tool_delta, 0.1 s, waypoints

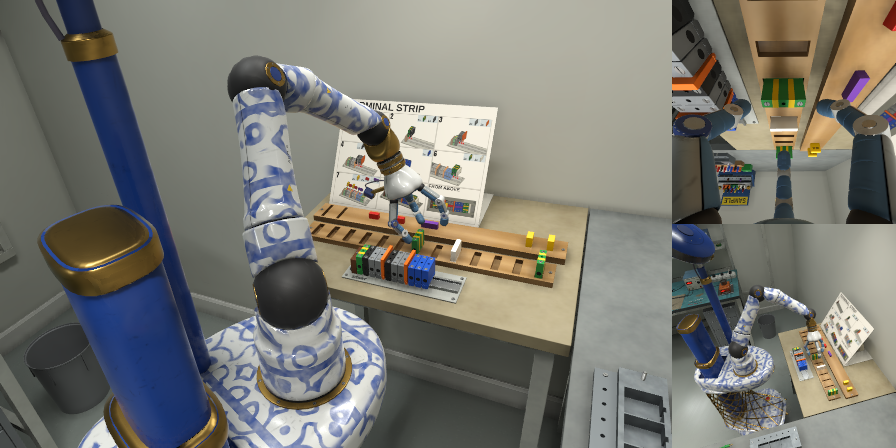R 147 596 962, 40 89 -20, 79 -23 57, 83, tips 0 -50 147, 43 25 147, -43 25 147. Base. Camera 675, -5 51 86, 100 9 0

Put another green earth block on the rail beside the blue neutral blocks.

R499499501500500500501t500500500i500500500m500500500 B500500500
